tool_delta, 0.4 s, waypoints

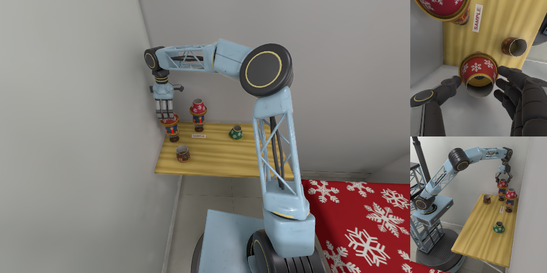R -215 486 632, -5 100 -3, 9 -2 -100, 76, tips 0 -50 176, 30 48 178, 0 49 178, -30 48 178. Base. Head 10 48. Camera 724, 0 74 67, 100 0 0

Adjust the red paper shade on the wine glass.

R499501449500500500524t500488500i500512500m500511500r500513500
